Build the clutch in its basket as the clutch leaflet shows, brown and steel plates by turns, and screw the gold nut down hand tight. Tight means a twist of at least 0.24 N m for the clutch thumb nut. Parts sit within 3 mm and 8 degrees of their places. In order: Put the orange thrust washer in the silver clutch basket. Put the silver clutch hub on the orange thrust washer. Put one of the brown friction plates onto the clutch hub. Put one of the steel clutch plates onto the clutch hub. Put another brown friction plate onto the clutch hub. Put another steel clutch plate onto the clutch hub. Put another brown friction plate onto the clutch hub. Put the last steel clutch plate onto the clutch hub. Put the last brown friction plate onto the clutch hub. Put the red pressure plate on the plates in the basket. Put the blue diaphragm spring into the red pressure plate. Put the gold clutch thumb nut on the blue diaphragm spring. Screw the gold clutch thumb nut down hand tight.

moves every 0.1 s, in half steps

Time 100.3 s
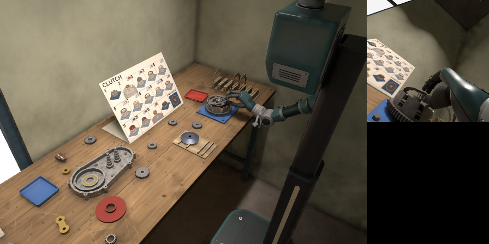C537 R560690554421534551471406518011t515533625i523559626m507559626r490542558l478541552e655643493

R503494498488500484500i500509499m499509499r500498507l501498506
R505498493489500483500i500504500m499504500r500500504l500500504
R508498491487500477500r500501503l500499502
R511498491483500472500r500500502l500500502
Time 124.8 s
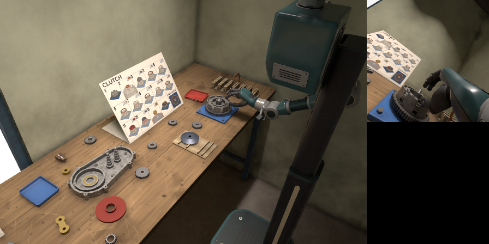C537 R562691552431556545453417530024t515527624i524566626m507566625r490540564l478540558e662638487

R503508495480500468500t500501500r500500502
R496516501480500468500r500500502l501500501
R491520505481500469500
R492520503482500474500l500500501
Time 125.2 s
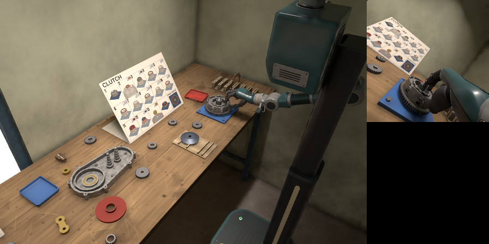C537 R562695552445576535436435541023t515528624i524566626m507566625r490540566l479539559e666635487

R496514501486500478500
R499508498490500485500
R502504496494500489500
R505502496497500492500
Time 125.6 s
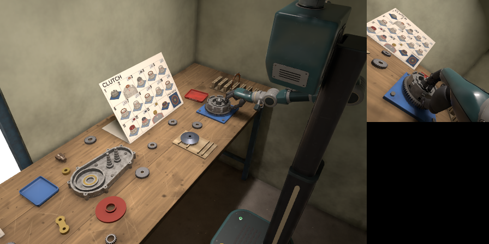C537 R563697552454583530430445545023t515528624i524566626m507566625r490540566l478539559e666635487

R505498496497500492500
R502486499494500489500
R497470502490502485500t500502500i499497499m500497500
R493456521486502478500m500499500
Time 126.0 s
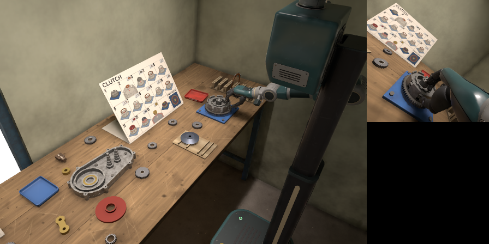C537 R564693552462589525426454549021t515529624i524564625m507564625r490540566l478539559e667635487

R491446543481502472500t500506499i499495499m499497499r500500498l501500499
R489448570478502469500t499500500i500501500m500499500r499500500l501500500
R488456588478502469500t500504499i500499500m500497499r500500499
R486464595480502468500t500499501i501501501m500500501r500500501
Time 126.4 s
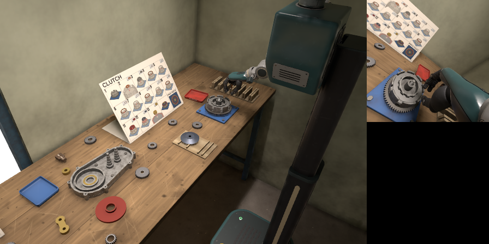C537 R563684567482598511419479555015t515532624i523562625m506562625r490540566l479539559e665636505

R486468592480504468500t500502500i500499500m500499500e456496631
R491474576482504474500t501507499i500496499m500497499r500500498l500500498
R495480555487502480500t500499500i500500499m500501500r500500501l500500501
R498488527i500501500m500501500r500500501l500500501
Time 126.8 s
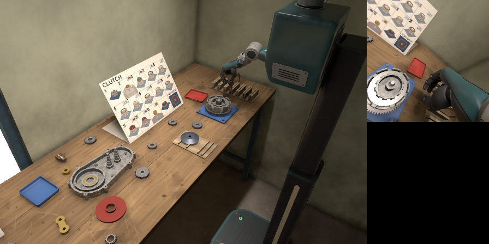C537 R561679581499600500418499557012t515534624i524561625m506561625r490540566l479539559e656634528

Rr500500501
hold
R500500497
R501500502502500499500
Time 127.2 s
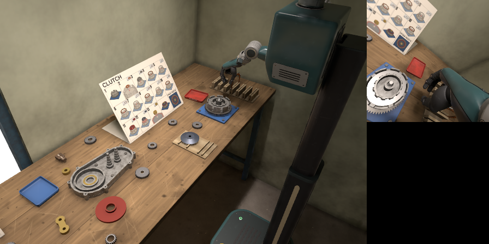C537 R562679582500600500418500557016t515531624i524562625m506562625r490540566l479539560e656634529

R508496514506500495500
R518494529513500490500
R530490548520500487500
R535488561525500483500
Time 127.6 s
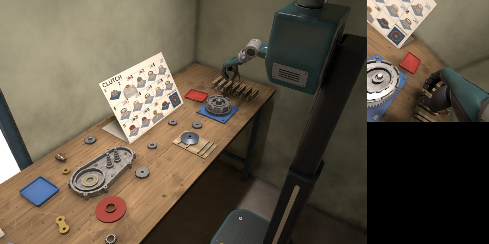C537 R566677590507599511418500557016t515531624i524562625m506562625r490540566l479539560e656632532

R540488568528500481500
R540490568530500479500
R535500554525500483500
R524512537519500488500
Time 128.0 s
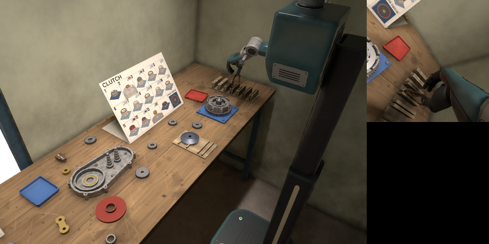C537 R575677604520594528418500558016t515531624i524562625m506562625r490540566l479539560e657629535

R513524520
R505532506
R500530497502500499500
R501524494
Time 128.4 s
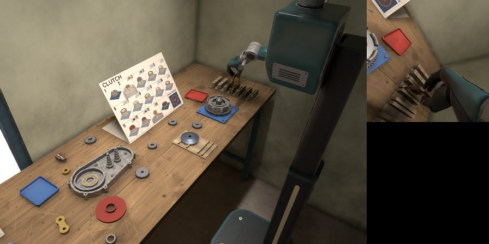C537 R576683606522593531418500557016t515531624i524562625m506562625r490540566l479539560e656631534

R500512497
hold
hold
Rt500502500i500498500m500498500
Rt500504500i500496500m500496500
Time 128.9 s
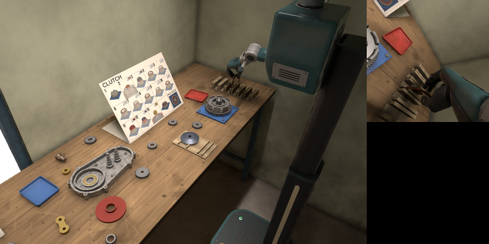C537 R576684606522592531418500557015t515532624i524561625m506561625r490540566l479539560e656631534

Rt500504500m500496500
Rt500504500i500496500m500496500
Rt500504500i500496500m500496500
Ri500496500m500495500
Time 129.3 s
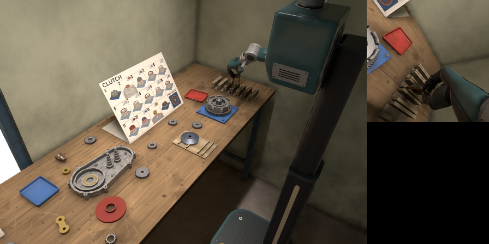C537 R576684606522592531418500557004t515537624i524556625m506556625r490540566l479539560e656631533

Rt500504500i500496500m500495500
Rt500504500i500495500m500495500
Rt500501500i500499500m500499500
Rt501506498i499498499m500498498r500500499l500500499
Rt501511496i499496498m499496497r500500497l500500497
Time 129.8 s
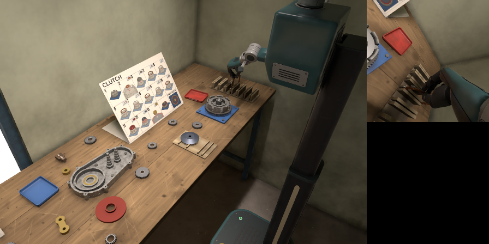C537 R576684606522592531418500557001t515538625i524554625m507553626r490540566l479539560e656631533

Rt501514494i498495497m499494496l501500497
Rt501512495r500500497
Rt501513496i499493498m500493497r500500497l501501498
Rl500500498
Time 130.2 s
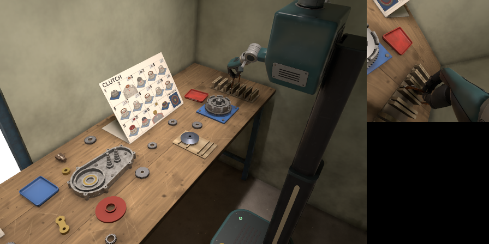C537 R576684606522593531418500557000t515540624i523553625m506553625r490540562l479540556e656631533

Rr500500497l500500498
Rt501513495m499493497r500500497l500500498
R500496497
R500484497i498494497r500501497l500501498
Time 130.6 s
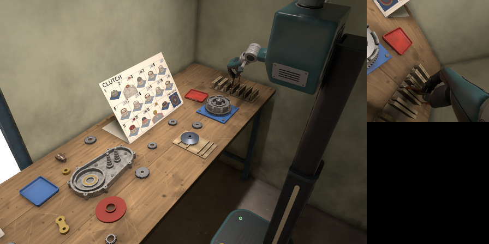C537 R576684606522593531418500558000t515540624i524553625m507553625r490540559l479540554e656631533

R499468496
R497454490502498503500
R491444476503498508500r499501499l500501498
R483446450505498513500
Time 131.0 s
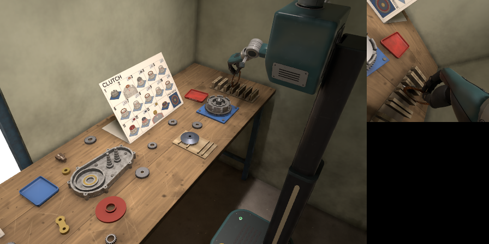C537 R575675604519593532418497557000t515540624i524553625m506553625r490541557l478541552e658629534

R473452427509496521500
R471462411512494529500r500502499
R471470408513492533500
R479482418514492535500
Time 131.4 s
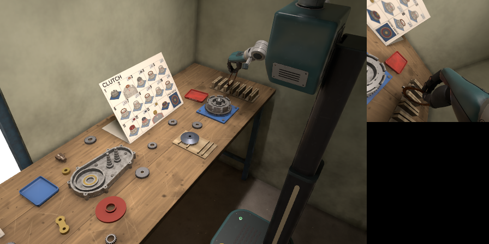C537 R568667588500592540418477552000t515540624i524553625m506553625r490543556l478542551e663633519

R484494428514494535500
R489502435514494535500
R492506438514492535500
R493506439514492535500
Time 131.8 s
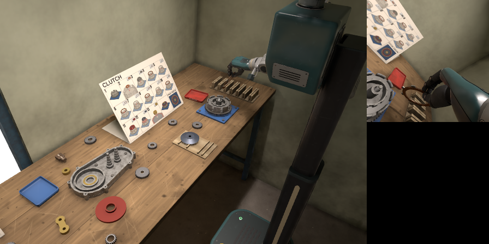C537 R565666574476584549424452545000t515540624i524553625m506553625r490543556l478542551e666636496

R494508441516492536500
R494510444516492536500
R493512449516492536500
R494516459514492535500
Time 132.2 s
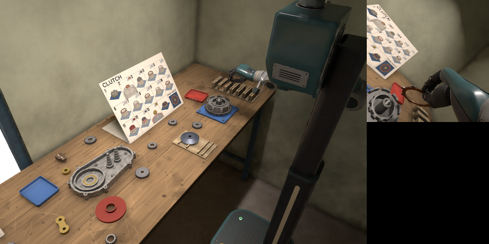C537 R563667563453569555437430535000t515540624i524553625m506553625r490543556l478542551e663635477

R495520471514492535500
R497522480516492536500
R496524482516492536500
R496524482514492535500
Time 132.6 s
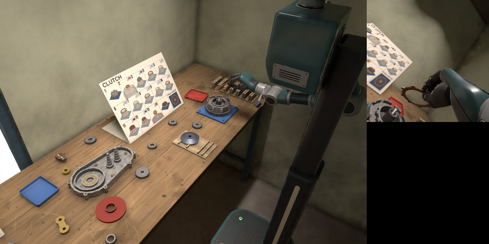C537 R562671558435549559456413523000t515540624i524553625m506553625r490543556l478542551e658638472

R494524482513492536500e474522523
R495524484514492537500e481524543
R496524485514492535500e482524558
R496530488513494530500e478524560
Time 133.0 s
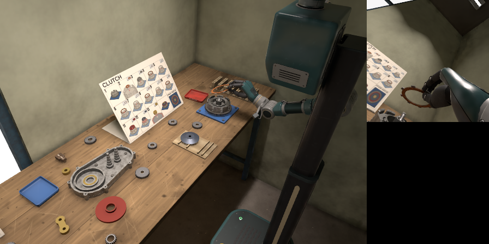C537 R561676555422524558479403512000t515540624i524553625m506553625r490543556l478542551e653642479

R496534488511494524500e473524557
R495534491508496517500e477518549
R496528495e485510540
R499516498e493504523
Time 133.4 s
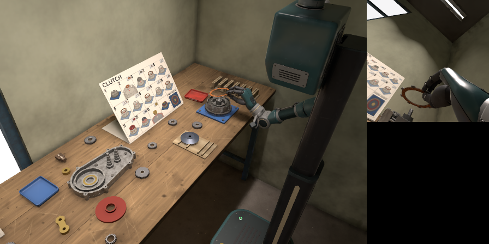C537 R560682553419511557491401506000t515540624i524553625m506553625r490543556l478542551e649646489

R499506498500500500500e497500510
Rm499492496e500500503
hold
hold
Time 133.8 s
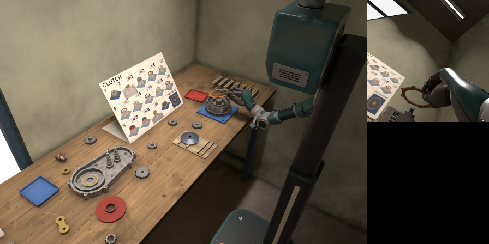C537 R560683553419511557491401506000t515540624i524553625m506553625r490543556l478542551e648646490

R500508497
R499520496501502502500e488506514
R496530495504502502500e479510524
R498536497504504502500e470514523
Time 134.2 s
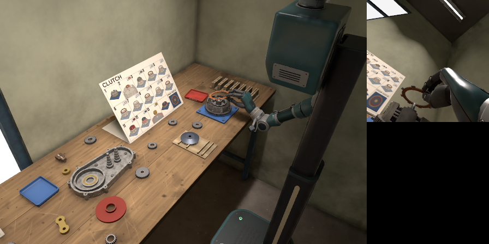C537 R560686553419509558492400505000t515540624i524553625m506553625r490543556l478542551e646647492

R498536497
R498530497501502502500
R499520498
R499514498
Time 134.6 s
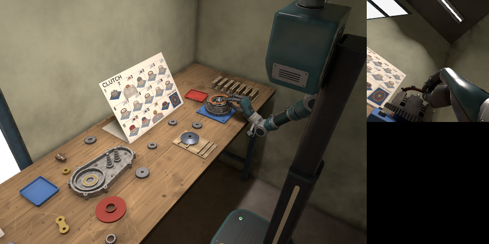C537 R560692553420507560494400504000t515540624i524553625m506553625r490543556l478542551e640650495

hold
hold
hold
R499498498496500495500t501506498i499497499m500496498
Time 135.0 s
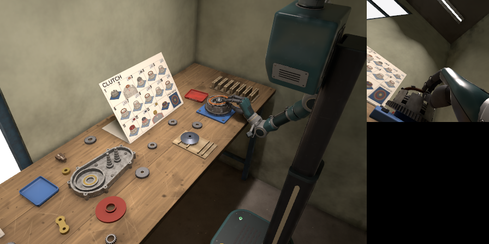C537 R560693553420508560493400504000t515540624i524553625m506553625r490543556l478542551e639650495

R499494498493498491500t500501500i500499500m500499500
R500490500492498486500t500499500i500501500m500501500
R498488501488498481500t500499500i500502500m500502500
R497488500485498481500t500498500i500503500m500503500
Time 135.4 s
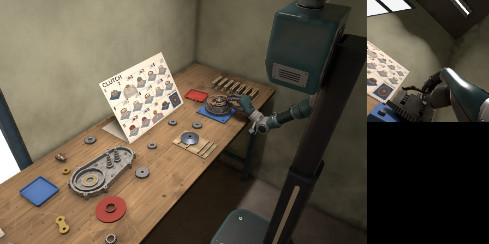C537 R560692553421519558484402510002t515538624i524555625m506554626r490543556l478542551e647647493

R497488500485498481500t500498500i500503500m500503500
R497488500486498483500t500492500i500508500m500509500r500498504l500499503
R497490500486498483500t500491500i500508500m500509500r500499503
R500494497488498484500i500507500r500498507l501498506
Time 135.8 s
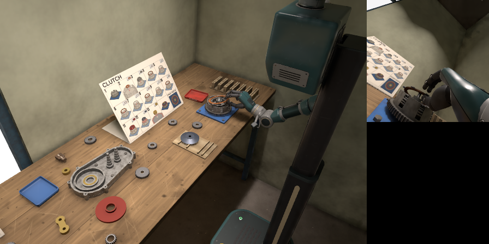C537 R560691553423535554471406520016t515531624i524562625m506562626r490542559l478541553e655643490

R505496496489500483500l501499503
R509498493487500480500r500500504l500500502
R511496491483500475500t500504500i500497500m500498500r500500504l500500504
R508492491479500470500t500506499i500498500m500497499r500500502l500499503
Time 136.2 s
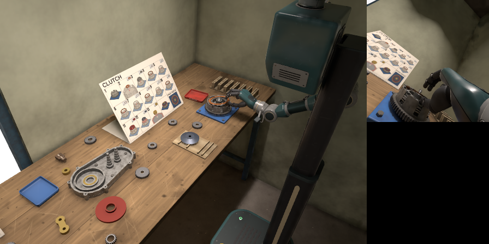C537 R562691552430552549458414529022t515528624i524565625m506565626r490541564l478540557e662638488

R503488495479500470500t500503500m500498500r500499502l501499503
R496482501479502470500t500503499i500499500m500498499
R489478506479502470500t501507498i499496499m500496498r500500498l501501498
R486476508478500469500t500499500i500499500m499500500r499500500l500501500
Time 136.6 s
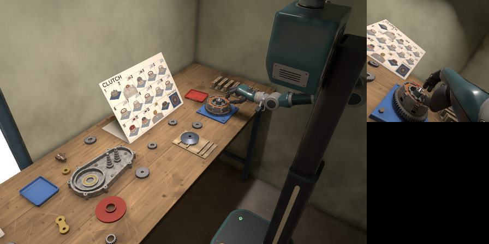C537 R562688552443572540441431542013t515534623i524562625m506561624r490540566l479539559e666635483

R486476508478500469500m500501501r500500501
R486478508479500470500r500500501l500500501
R485482510481500469500
R485488510480500468500e471524518
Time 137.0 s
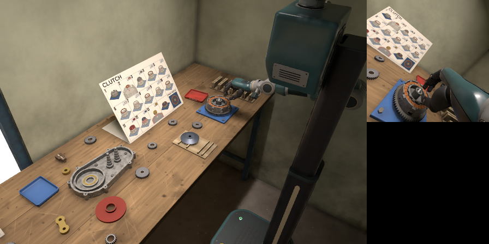C537 R560684553461588527428452550016t515531624i524562625m506562625r490540566l479540559e662637481

R485490510478500469500e474524538
R486492511478500469500e471524551
R485492510478500469500e464528554
R485492507479500470500
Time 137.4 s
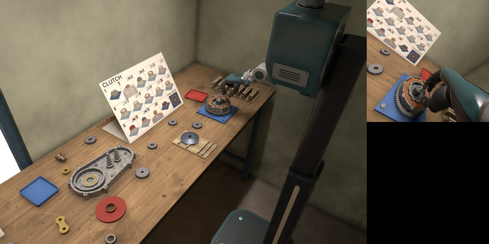C537 R558683555481597513420477556016t515531624i524562625m506562625r490540566l479540559e656643490

R486492508481500472500
R488494507483500475500
R491496505488500481500
R496498501494500489500
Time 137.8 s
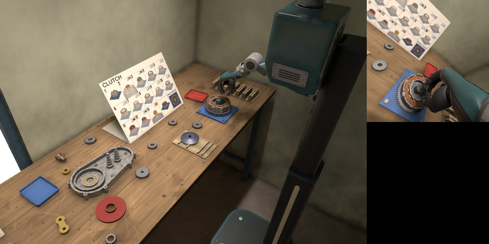C537 R556681556498600501418498557016t515531624i524562625m506562625r490540566l479540559e648647500

hold
hold
Ri500501500
Rt500496502i500507502m500497497
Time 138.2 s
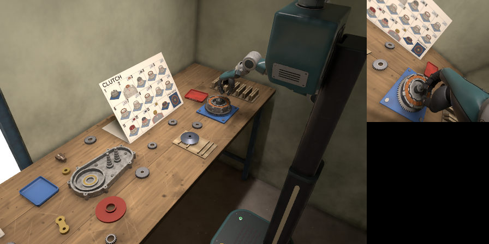C537 R556681556500600500418500557016t515531624i524562625m506562625r490540566l479540559e647647501

Rt500484503i498519503m499486485
Rt500469501i495533501m499482468
Rt501464498i495534497m499488460
Ri494522496m501495469
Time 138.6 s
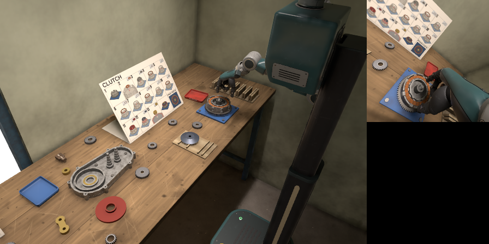C537 R556681556500600500418500557051t515503626i520594627m505544593r490540566l479540559e647647501

Rt500485497i495512497
Rm501499494
Rm500500495
B500501500
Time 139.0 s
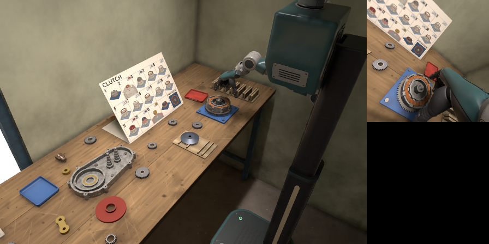C537 R556681556500600501418500557071t515488623i515605624m506543576r490540566l479540559e647647501

B502507504
B504518511
B507532520
B509545528
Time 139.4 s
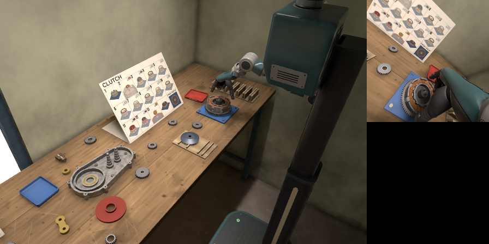C537 R549681551500600500416500555071t515488623i515605624m506543574r490540566l479540559e640647498

B511555534
B511561538
B511563540
B511563540
